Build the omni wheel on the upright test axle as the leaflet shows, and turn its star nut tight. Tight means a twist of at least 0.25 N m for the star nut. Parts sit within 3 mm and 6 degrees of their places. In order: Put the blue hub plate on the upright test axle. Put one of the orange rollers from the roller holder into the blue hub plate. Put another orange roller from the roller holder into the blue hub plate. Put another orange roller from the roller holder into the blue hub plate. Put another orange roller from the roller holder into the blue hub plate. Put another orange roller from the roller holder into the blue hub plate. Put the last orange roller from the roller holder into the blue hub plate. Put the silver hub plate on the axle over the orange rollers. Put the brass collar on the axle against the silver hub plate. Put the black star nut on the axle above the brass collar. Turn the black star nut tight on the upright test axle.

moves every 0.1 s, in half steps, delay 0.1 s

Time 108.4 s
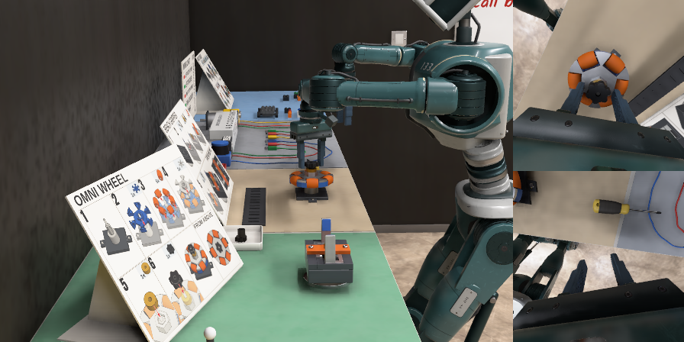C514 R566611829500600500464501593044e632564863 L534629765500600500420500439050e539565691

L500500500498378499500e501490502
L500500500499380498500
L500500500501378498500
L500500500500378500500
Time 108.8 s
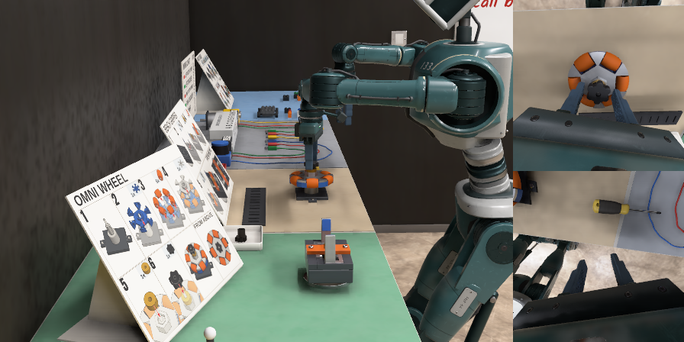C514 R566611829500600500464501593044e632564863 L534629765500600500495500400050e539564691

L500498500500378500500
L500498500500386500477
L500500500500426500500
hold
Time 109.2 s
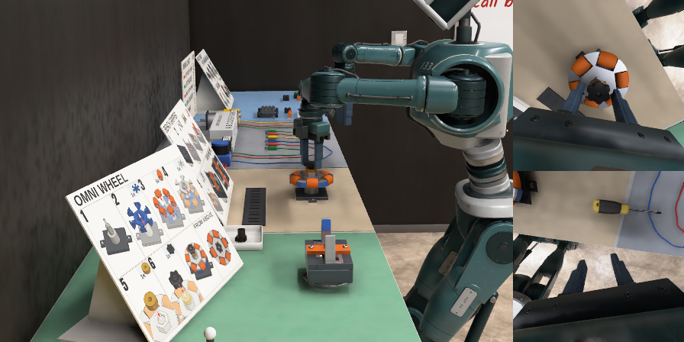C514 R566611829500600500464501593044e632564863 L534629765499600500570501429041e539563691

hold
L500502500500508500500
L500502500500548500500
L500502500500592500500
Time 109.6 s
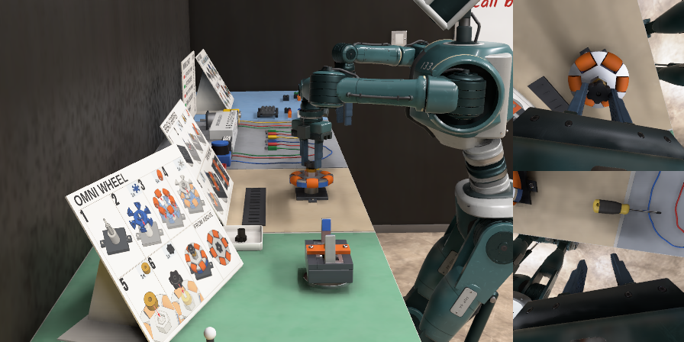C514 R566611829500600500464501593044e632564863 L534629765499600500570501429038e539564691

L500502500500616500500
L500502500500620500500
L500502500500624500500
L500502500499622502500
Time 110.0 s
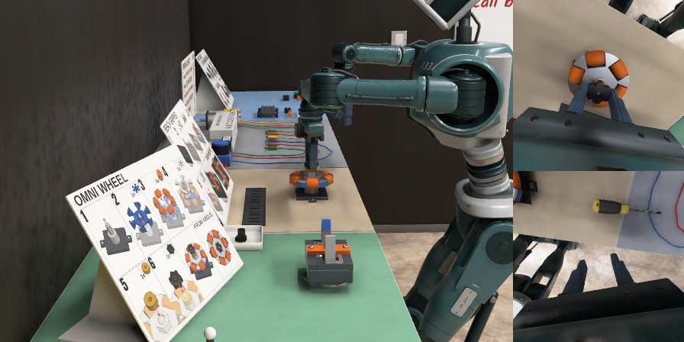C514 R566611829500600500464501593044e632564863 L534629765500600500497500400038e539564691

L500502500499624502500
L500502500500620500500
L500502500500622500500
L500502500500622500500
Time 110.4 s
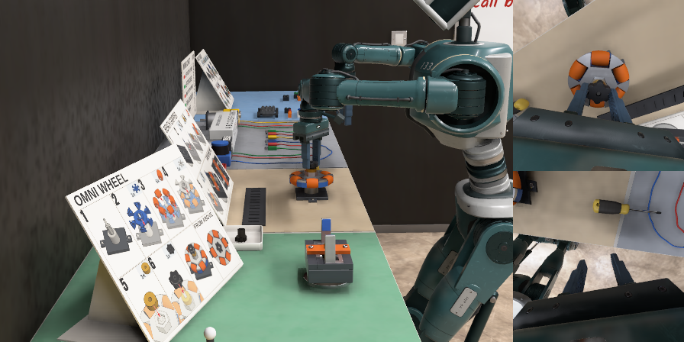C514 R566611829500600500464501593044e632564863 L534629765500600500421500439038e539565691

L500502500502620501500
L500502500502622501500
L500502500502622501500
L500502500499620502500
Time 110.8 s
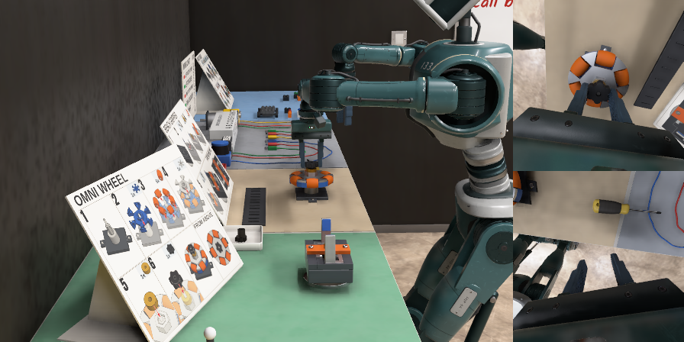C514 R566611829500600500464501593044e632564863 L534629765500600500402500520038e539566691

L500502500501624502500
L500502500502622501500
L498500499502622501500
L498500499502622501500
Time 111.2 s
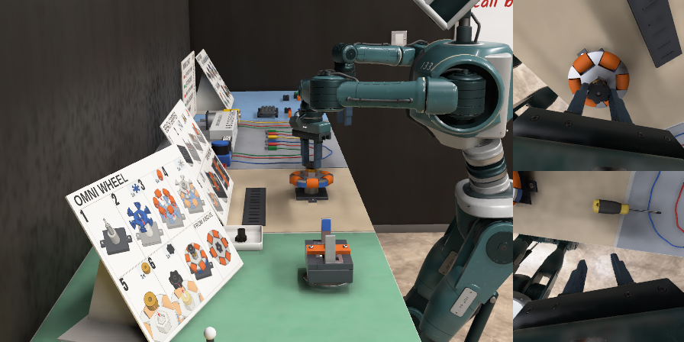C514 R566611829500600500464501593044e632564863 L534629765500600499453501588038e539566691

L498500499502622501500
L498500499502622501500
L498500499502622501500
L500502500502624501500
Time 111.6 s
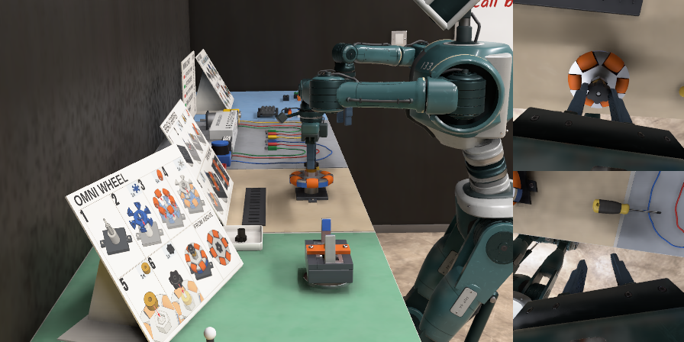C514 R566611829500600500464501593044e632564863 L534629765500600499536501593038e539566691

L500502500502626501500
L500502500502614501500
L500500500500576500500
hold
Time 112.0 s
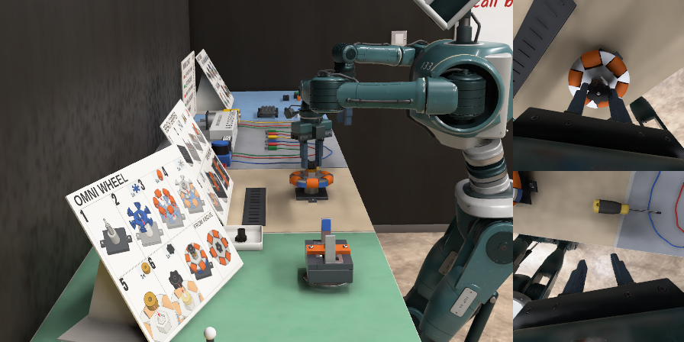C514 R566611829500600500464501593044e632564863 L534629765499600500592501538038e539567691

hold
L500500500500504500500
L500500500501504498515
L500500500501504498513
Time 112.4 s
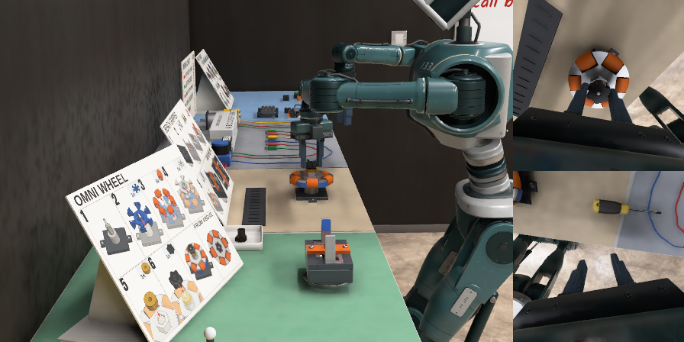C514 R566611829500600500464501593044e632564863 L534629765500600500595500533040e539567691

hold
hold
L500496500500500500500
L501468496500494500500
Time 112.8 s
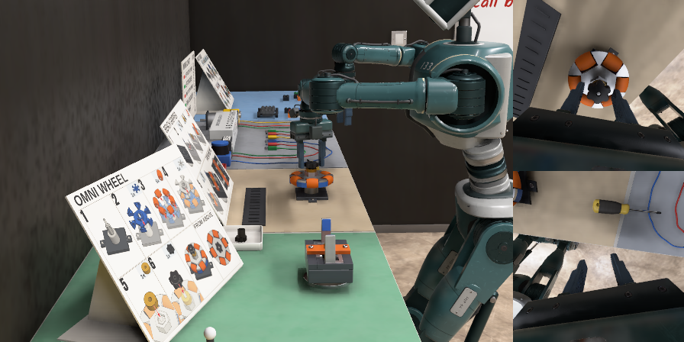C514 R566611829500600500464501593044e632564863 L534629765500600500595500531051e539567691

L505438489500484500500
L513422473500462500500
L524420457500442500500
L525430451500436500500
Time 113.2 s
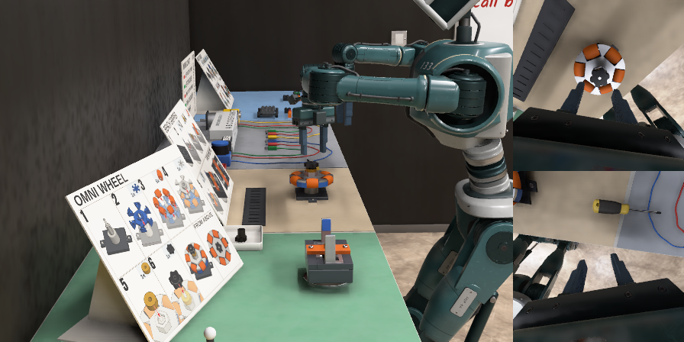C514 R566611829500600500464501593044e632564863 L537615760500600500584500554051e538559685

L522442456498440499500
L515466475498462499500
L506488491
hold
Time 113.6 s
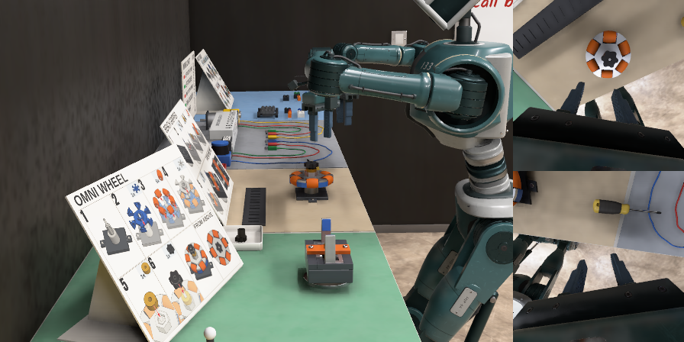C514 R566611829500600500464501593044e632564863 L540607754499600500566501575051e538554679

hold
hold
hold
hold
